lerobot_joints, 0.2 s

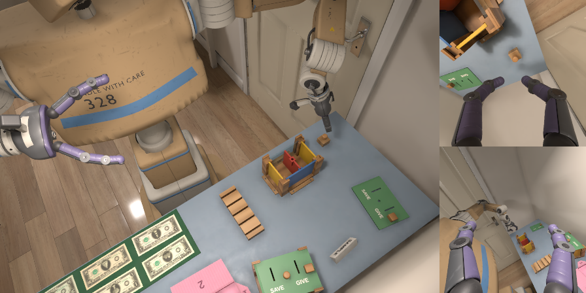R joints 73 48 -34 143 -45 4 -132, 279 -30 1349, 15 98 -14, 89 -20 -40, 126, tips 0 -74 146, 0 74 147. L joints 93 84 -119 124 -73 -31 108, 242 522 925, 11 28 -95, -94 35 -1, 30, tips 0 24 146, 0 -23 147. Torso joints 595. Base. Camera 667 66 1770, -50 12 -86, 40 91 -11
{"right_j1.pos": 72.5, "right_j2.pos": 48.3, "right_j3.pos": -33.6, "right_j4.pos": 143.5, "right_j5.pos": -45.0, "right_j6.pos": 3.8, "right_j7.pos": -131.8, "right_grip.pos": 100, "right_thumb_x.pos": 0.0, "right_thumb_y.pos": -74.4, "right_thumb_z.pos": 146.1, "right_index_x.pos": 0.0, "right_index_y.pos": 73.6, "right_index_z.pos": 146.7, "left_j1.pos": 93.1, "left_j2.pos": 84.4, "left_j3.pos": -118.7, "left_j4.pos": 124.0, "left_j5.pos": -72.9, "left_j6.pos": -31.1, "left_j7.pos": 108.4, "left_grip.pos": 24, "left_thumb_x.pos": 0.0, "left_thumb_y.pos": 23.8, "left_thumb_z.pos": 145.8, "left_index_x.pos": 0.0, "left_index_y.pos": -22.8, "left_index_z.pos": 146.6, "t1.pos": 595.2, "forward.pos": 0.0, "left.pos": 0.0, "turn_left.pos": 0.0}

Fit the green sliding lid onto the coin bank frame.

{"right_j1.pos": 72.5, "right_j2.pos": 48.2, "right_j3.pos": -33.7, "right_j4.pos": 143.4, "right_j5.pos": -45.0, "right_j6.pos": 3.8, "right_j7.pos": -131.9, "right_grip.pos": 100, "right_thumb_x.pos": 0.0, "right_thumb_y.pos": -74.4, "right_thumb_z.pos": 146.1, "right_index_x.pos": 0.0, "right_index_y.pos": 73.6, "right_index_z.pos": 146.8, "left_j1.pos": 93.1, "left_j2.pos": 84.4, "left_j3.pos": -118.7, "left_j4.pos": 123.9, "left_j5.pos": -72.9, "left_j6.pos": -31.1, "left_j7.pos": 108.3, "left_grip.pos": 24, "left_thumb_x.pos": 0.0, "left_thumb_y.pos": 23.8, "left_thumb_z.pos": 145.7, "left_index_x.pos": 0.0, "left_index_y.pos": -23.3, "left_index_z.pos": 146.6, "t1.pos": 595.2, "forward.pos": -12.4, "left.pos": 21.3, "turn_left.pos": -5.5}
